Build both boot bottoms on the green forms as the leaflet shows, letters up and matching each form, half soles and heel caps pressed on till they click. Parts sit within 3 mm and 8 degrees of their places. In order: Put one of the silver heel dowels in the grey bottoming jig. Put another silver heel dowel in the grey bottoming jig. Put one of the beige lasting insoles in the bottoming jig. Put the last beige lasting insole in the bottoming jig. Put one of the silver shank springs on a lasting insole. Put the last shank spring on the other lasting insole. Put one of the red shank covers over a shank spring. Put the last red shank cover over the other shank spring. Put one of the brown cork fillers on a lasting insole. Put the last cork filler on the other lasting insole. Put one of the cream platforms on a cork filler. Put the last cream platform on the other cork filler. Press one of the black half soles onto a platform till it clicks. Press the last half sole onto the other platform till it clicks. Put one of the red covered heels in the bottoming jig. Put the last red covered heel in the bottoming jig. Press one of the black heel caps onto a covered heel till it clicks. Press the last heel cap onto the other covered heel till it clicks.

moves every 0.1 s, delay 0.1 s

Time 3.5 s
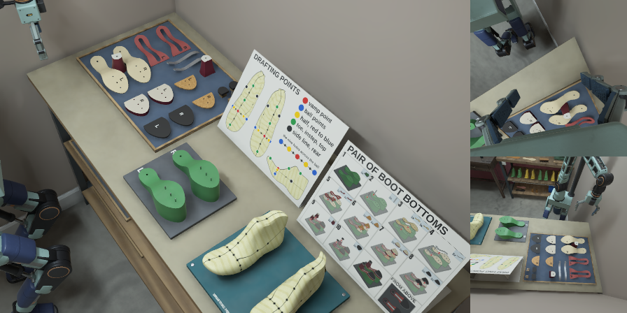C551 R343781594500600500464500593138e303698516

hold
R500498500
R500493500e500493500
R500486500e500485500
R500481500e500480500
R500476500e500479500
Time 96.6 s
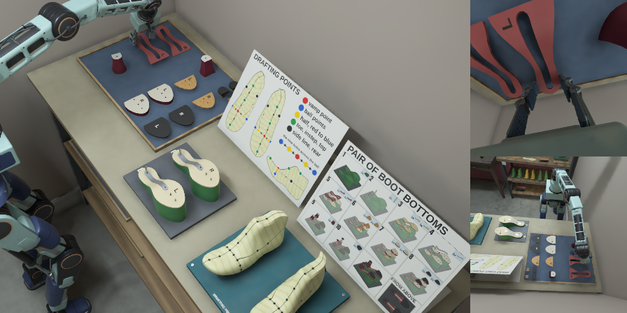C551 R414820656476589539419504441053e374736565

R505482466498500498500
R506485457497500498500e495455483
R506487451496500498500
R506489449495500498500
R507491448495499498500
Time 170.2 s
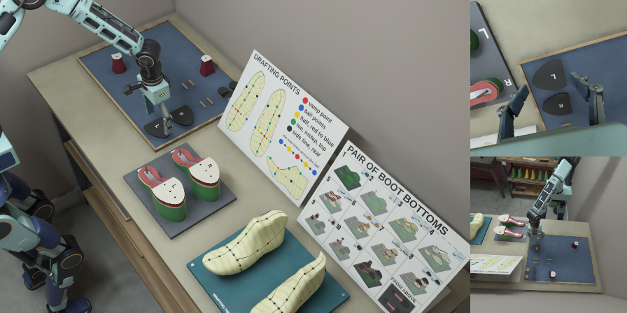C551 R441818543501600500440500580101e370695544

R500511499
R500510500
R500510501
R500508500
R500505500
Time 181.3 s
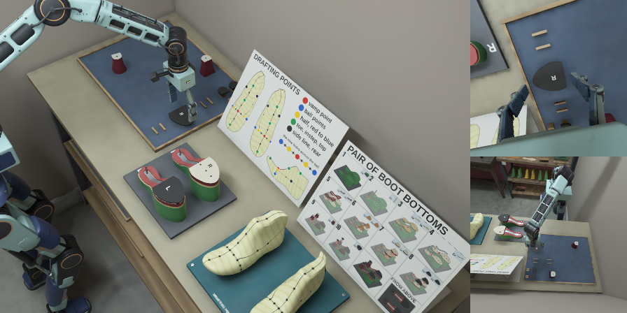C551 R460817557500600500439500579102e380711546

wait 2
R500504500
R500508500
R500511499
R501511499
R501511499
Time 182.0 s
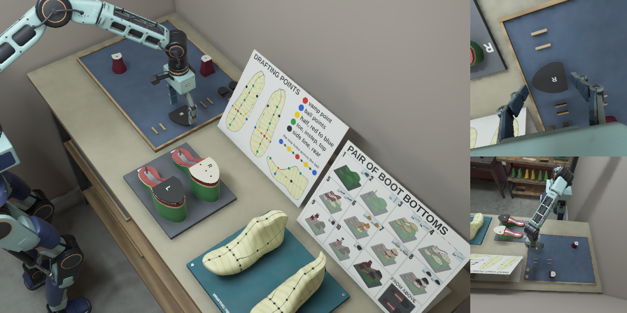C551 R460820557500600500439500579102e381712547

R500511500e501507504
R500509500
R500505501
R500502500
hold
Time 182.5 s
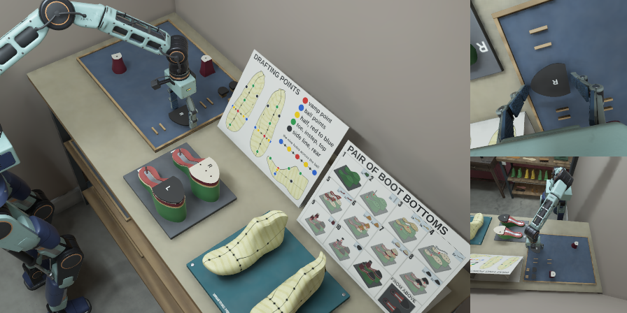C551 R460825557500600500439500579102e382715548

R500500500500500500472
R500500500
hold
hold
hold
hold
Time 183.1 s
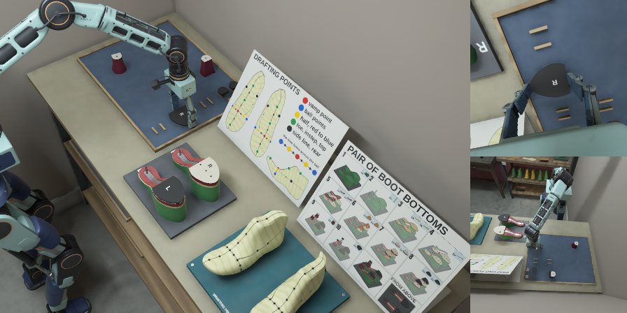C551 R460825557500600500439500579087e382715548

hold
hold
R500493500
R500484499
R501476494
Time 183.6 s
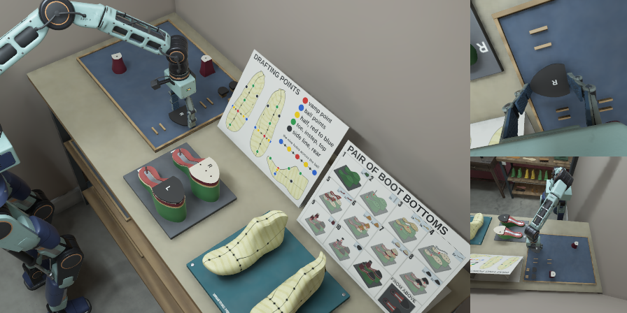C551 R460824557500600500439500579087e382715547

R504471488
R507469477
R510469467
R512473459
R514477455
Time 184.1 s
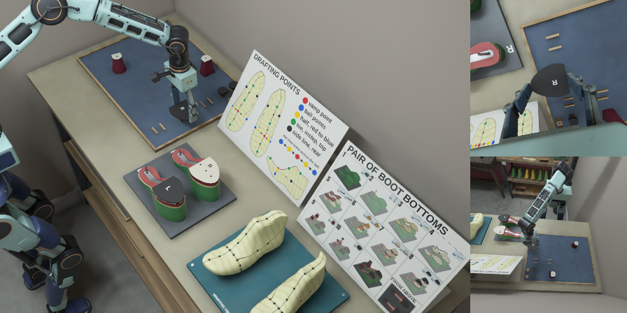C551 R463809547500600500439500579087e381707542

R515481452e508496478
R514483451e510499479
R515486450
R515489450
R515491449
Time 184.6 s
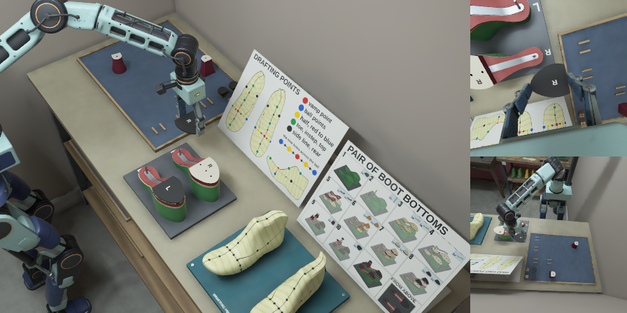C551 R471798522500600500439500579087e386705529

R515492449
R515494451
R514497453
R513499458
R511501462
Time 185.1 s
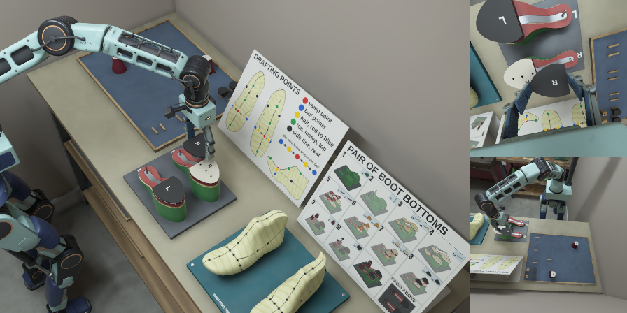C551 R479795495499600500439499579087e394710512

R509503470
R507505477
R505505485
R503505492
R501503497
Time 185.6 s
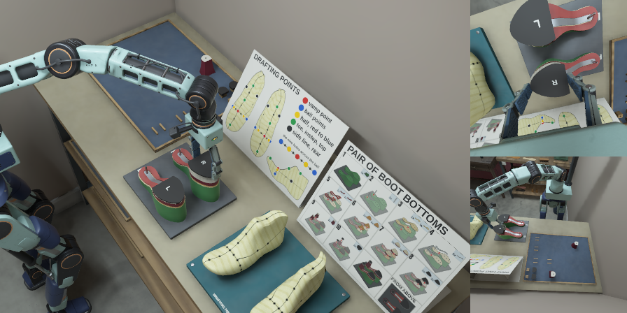C551 R484796480500600500439500579087e399718501

hold
hold
R500500501
hold
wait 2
R500503500
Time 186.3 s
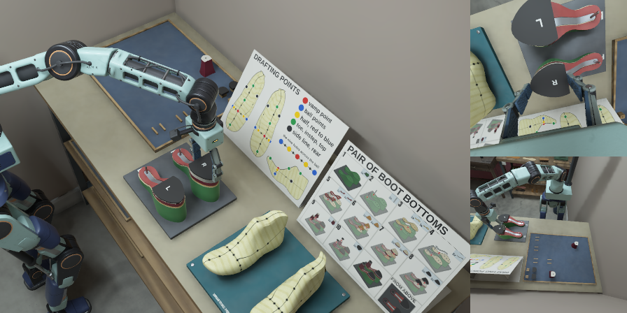C551 R484797479500600500439500579087e399718501

R501506501
R501506501500501499500
R500505501
R499503500
R500503500
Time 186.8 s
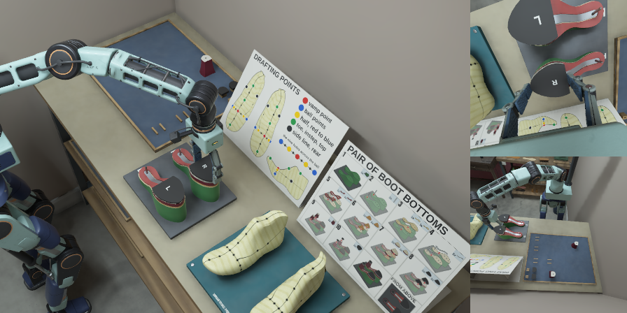C551 R484800480501600500440500580087e399718502

R500503500
R500503500
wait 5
R500504500
R500506499
R500509499
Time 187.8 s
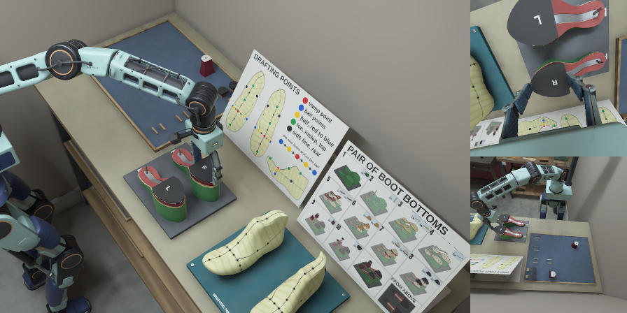C551 R484801479501600500440501580087e399718502

R500511499500500501500
R500513499
R500516499
hold
hold
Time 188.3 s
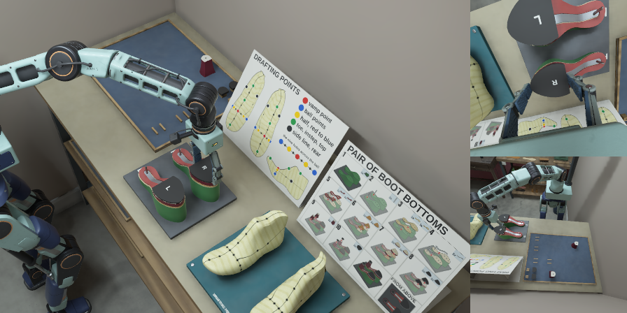C551 R484801479501600500440501580087e400719501

R500512499e501504504
R500508499
R500504499
R500500499
R500498499
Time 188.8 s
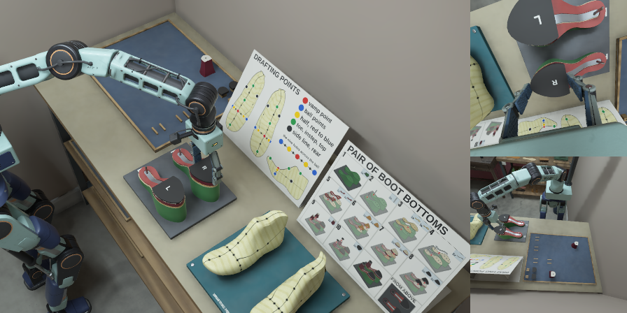C551 R484801479501600500440501580087e399719502

R500496499
hold
hold
hold
R500496499500500500510
hold
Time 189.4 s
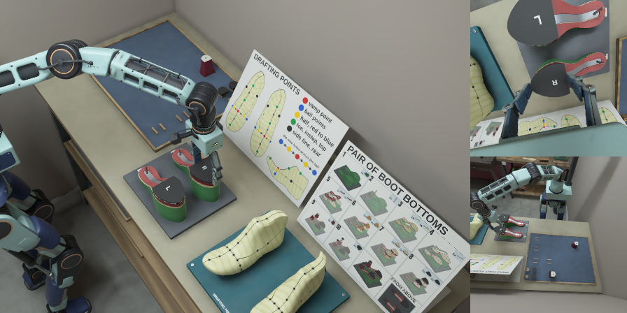C551 R484801479501600500440501580087e399719503

hold
hold
hold
hold
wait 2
R500494503
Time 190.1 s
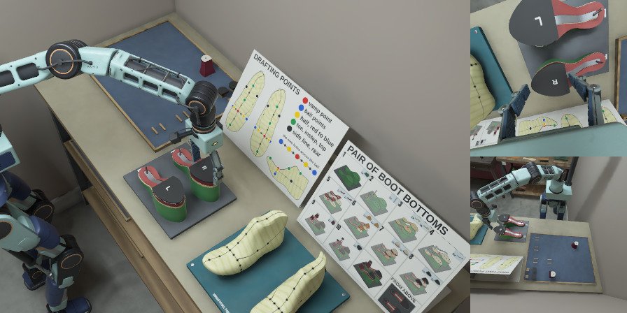C551 R484800479501600500440501580097e399718502

R500488508501500500500
R499488519502500498500
R498492530502500497500
R498494542502500496500
R498495548503500496500
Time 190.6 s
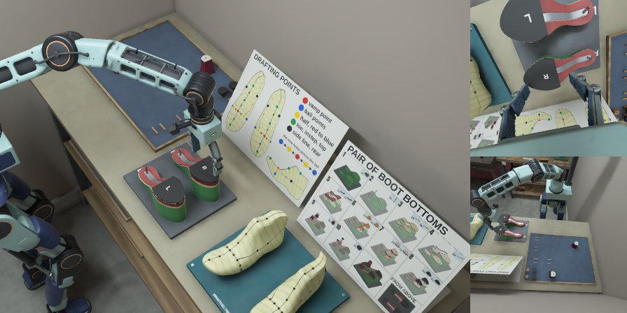C551 R483796487503600502440500580097e397713507

R497496552504500496500
R497497554504500495460e486485528
R497499556504499495460
R498499555504500495460
R498499554504500495461
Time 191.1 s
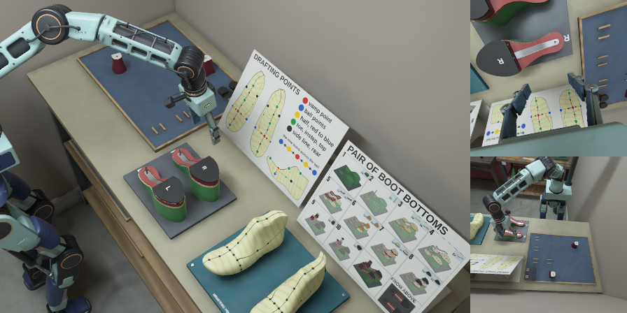C551 R482794515512599508439500580087e389704521

R497500554504500495500
R497501555504500495500
R497501554504500495500
R497501554504500496500
R498501554504500495500
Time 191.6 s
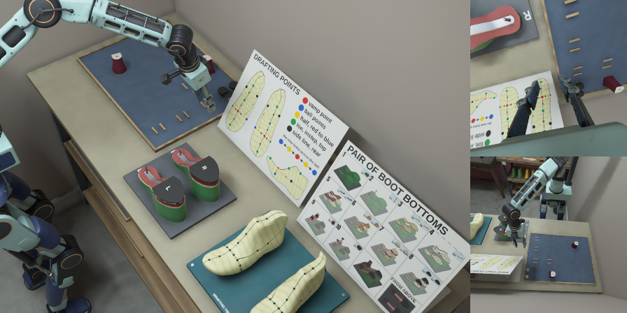C551 R480794544521596515440500580048e382700532

R498503555504500495500e489503523
R497503555504500495500
R497504555503500495500
R497504554504499495500
R497504555504499495500
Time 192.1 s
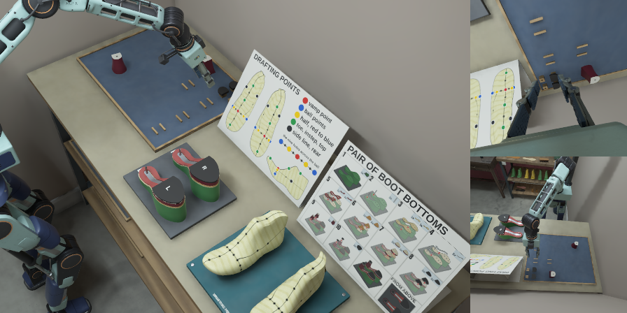C551 R479795574530593522440500580048e376702544

R498505553504500495500
R497507553504500495500
R497508551504500495500
R498508545504500495500
R498509538503500496500
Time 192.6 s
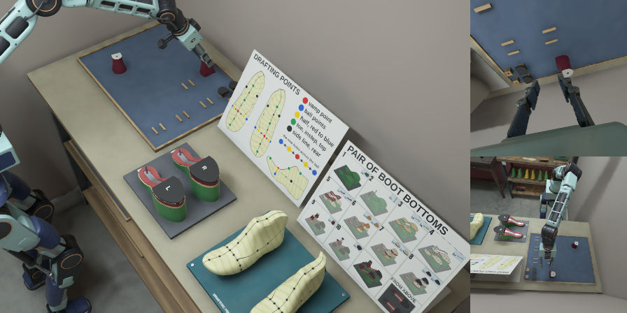C551 R477799603537588528439500580048e373709554

R499510530502500497500
R499510523502500497500
R500509514
R499508508
hold
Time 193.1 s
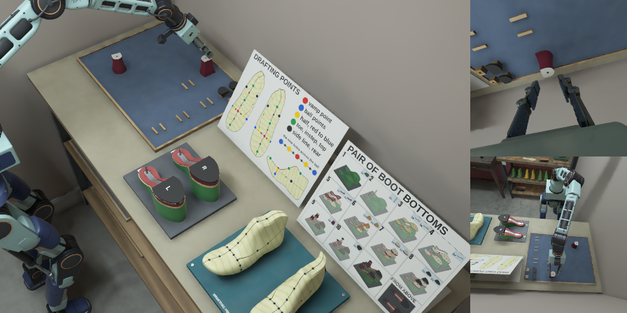C551 R476804618542585531440501580048e372716560

R500501501
Re497501502
hold
hold
hold
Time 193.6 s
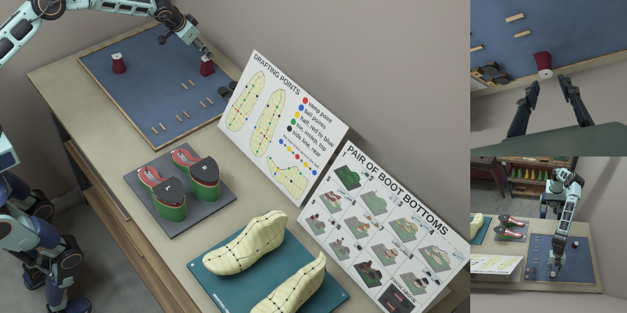C551 R476805619542585532440500580048e371717561

hold
hold
R501504499500500499500
R502509499
R501512499
R501511500
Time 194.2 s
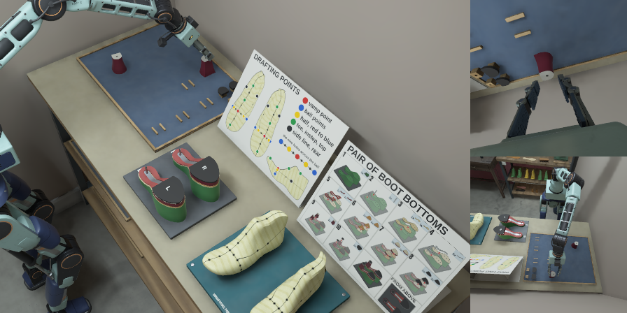C551 R477807619543585532440501580048e371718561

R500510500
R500509500
R500508500
R500506500
hold
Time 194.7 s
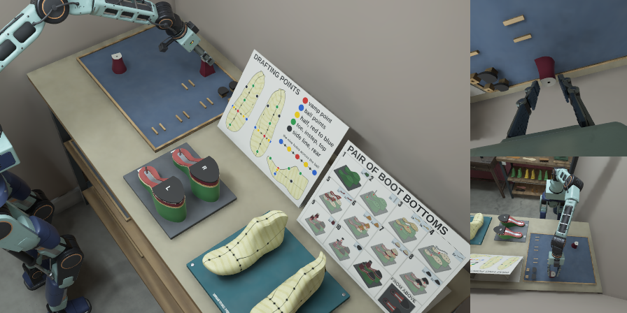C551 R477812618543585532440501580048e373721561

hold
R500500500501500500473
hold
R500500500500500500500
hold
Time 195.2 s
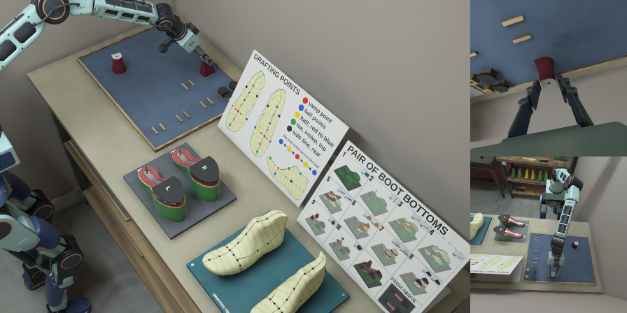C551 R477813618543584532440500580037e373721561

hold
hold
hold
hold
R500493499
R499485497
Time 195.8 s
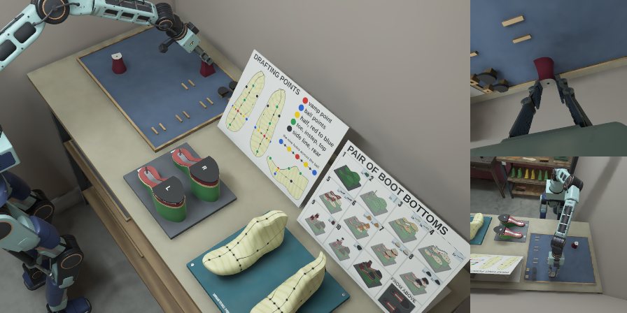C551 R477813619543584532440501580033e373721561

R496478490
R493476480
R490478468
R487481459
R485484455
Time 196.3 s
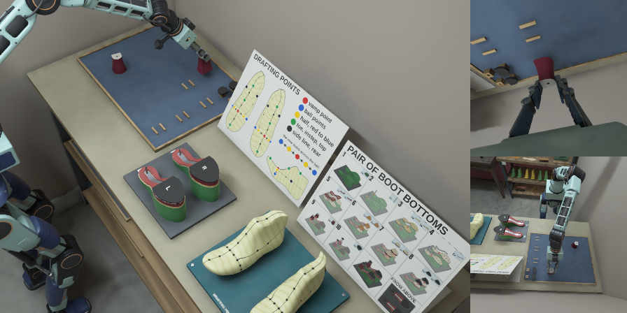C551 R474803610544584532440501580033e369708556

R484486451
R483489449e491467470
R483491450e492471470
R483492449e493473467
R484492448e493475466
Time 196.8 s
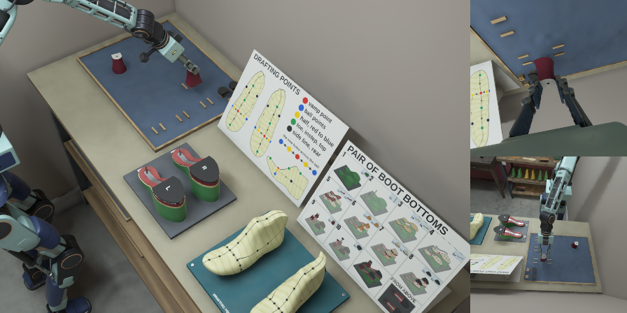C551 R465796584543584532440501580033e365688540

R484493448e493479466
R484494449e492481466
R484496450e491484468
R483496448e490485469
R483496448e490487470
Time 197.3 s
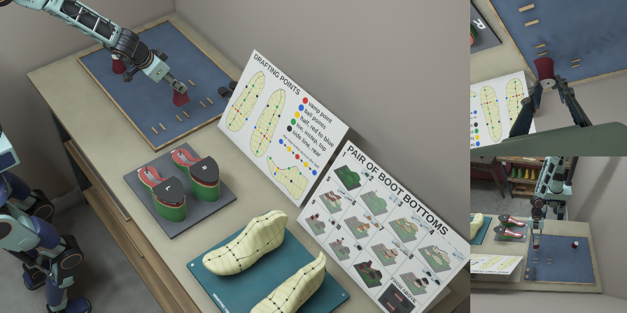C551 R456792556543584532440501580033e360676521

R484497449e490489473
R484498449e490491476
R483499449e490493478
R483499449e490494480
R484500449e492495482
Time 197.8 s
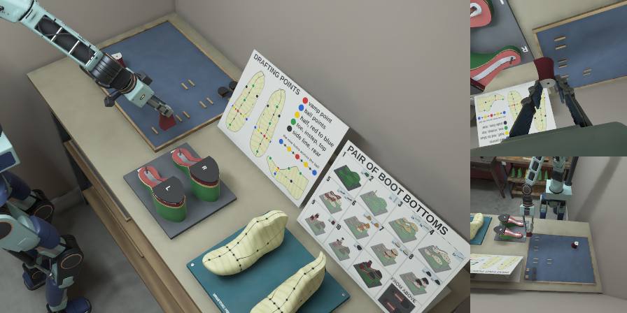C551 R447791528543584532440500580033e354670506

R484501450e494497484
R485502452
R486502457
R488503462
R490504470
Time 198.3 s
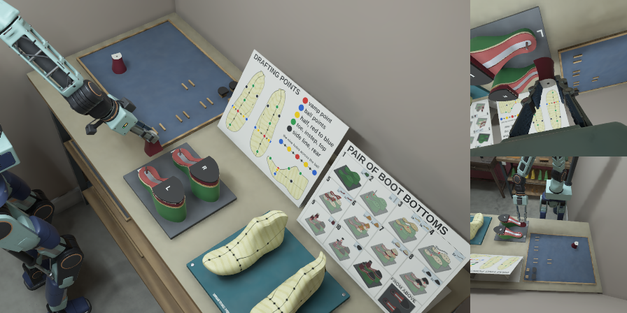C551 R439791502543584532440500580033e351668497

R492505477
R495505485
R498505491
R499504496
hold
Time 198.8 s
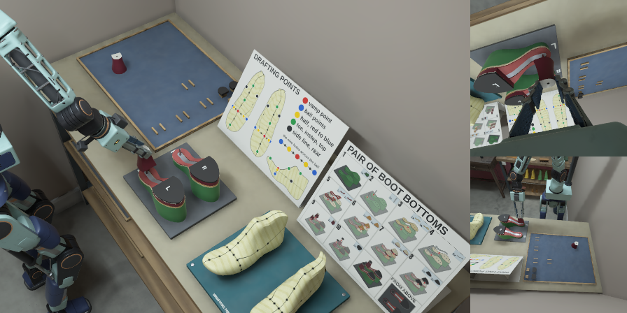C551 R435794491542585532440500580033e352669493

hold
hold
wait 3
R501502500501500500500
R501504499
R501506499
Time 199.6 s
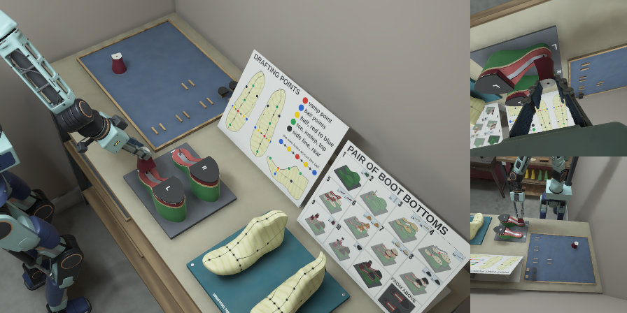C551 R435794491542585532440500580033e353669493

R500506500
R499506500
R499506500
R500507500
R500509500
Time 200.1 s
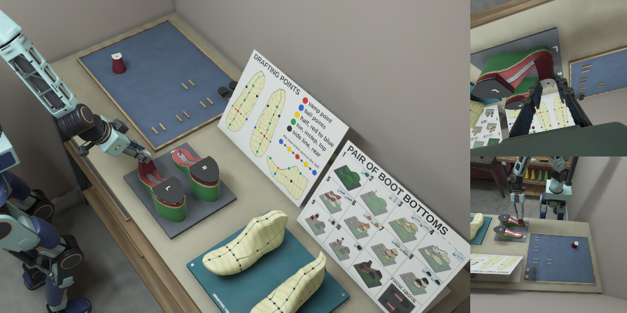C551 R435798490542585533440499580033e355671492

R500510500
R500510500
R500509500
R500507500
R500504500
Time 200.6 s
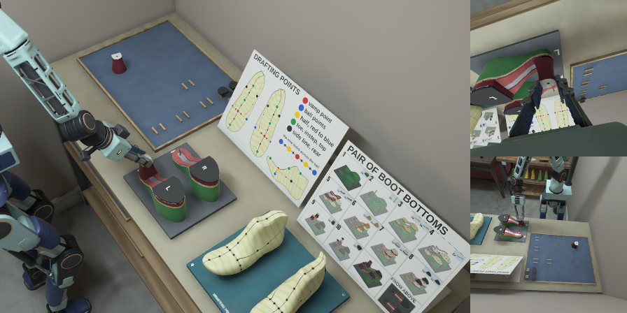C551 R435803490542585533440499580033e359673491

hold
hold
hold
hold
R500500500500500500510
hold
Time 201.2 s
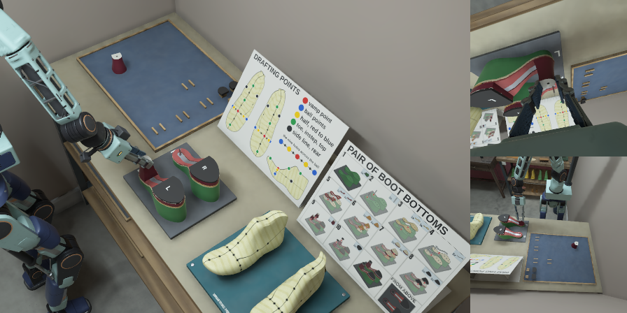C551 R435804490542585533440499580033e360673490

hold
hold
hold
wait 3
R500492500
R499485502500501500500
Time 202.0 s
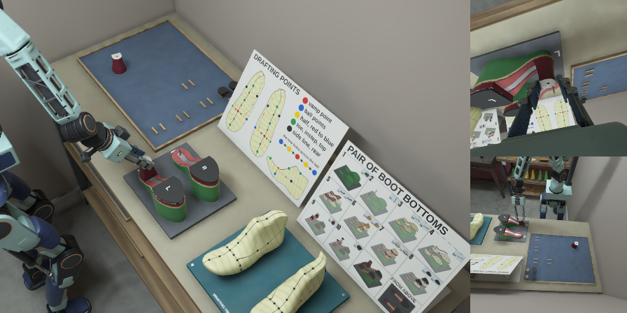C551 R435804490542585533440499580043e360673490

R496484514501504503500
R492488527502509506500
R489492538503512508500
R487494544504514509500
R486496545504516510500
